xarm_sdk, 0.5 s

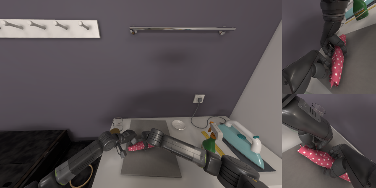R 505 -2 239, 0 6 -100, 97 24 2, 44, tips 16 21 125, 22 78 126, 4 81 126, -14 78 122, -29 79 110. L 511 67 245, 22 -21 -95, -69 66 -31, 0, tips 15 -40 125, 16 -53 126, 7 -45 63, -10 -43 56, -22 -42 51. Base. Camera 94 5 821, 89 4 -45, 4 -100 0
right.set_servo_cartesian([505.3, -2.2, 239.0, 179.0, -3.1, 104.1])
right.set_gripper_position(386)
right.move_thumb(16.1, 21.0, 124.6)
right.move_index(21.8, 78.5, 125.6)
right.move_middle(3.8, 80.7, 125.9)
right.move_ring(-13.6, 77.9, 121.9)
right.move_little(-28.6, 78.7, 110.4)
left.set_servo_cartesian([510.6, 66.9, 245.3, -162.1, 0.0, -133.7])
left.set_gripper_position(0)
left.move_thumb(14.8, -39.5, 124.8)
left.move_index(16.4, -53.3, 125.8)
left.move_middle(6.7, -44.7, 62.8)
left.move_ring(-10.2, -43.2, 55.8)
left.move_little(-22.0, -41.7, 50.6)
base.move(0.0, 0.0, 0.0)

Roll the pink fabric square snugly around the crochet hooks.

right.set_servo_cartesian([504.6, -2.4, 237.6, 179.1, -3.1, 104.0])
right.set_gripper_position(318)
right.move_thumb(15.9, 24.2, 124.8)
right.move_index(20.8, 70.2, 126.4)
right.move_middle(3.6, 79.3, 126.2)
right.move_ring(-12.6, 70.1, 121.9)
right.move_little(-28.3, 72.3, 110.3)
left.set_servo_cartesian([510.5, 66.9, 245.4, -162.1, 0.0, -133.7])
left.set_gripper_position(3)
left.move_thumb(16.7, -56.6, 118.3)
left.move_index(19.2, -36.9, 119.1)
left.move_middle(6.8, -44.7, 62.7)
left.move_ring(-10.8, -43.5, 55.5)
left.move_little(-21.4, -41.2, 51.2)
base.move(0.1, 0.0, 0.0)
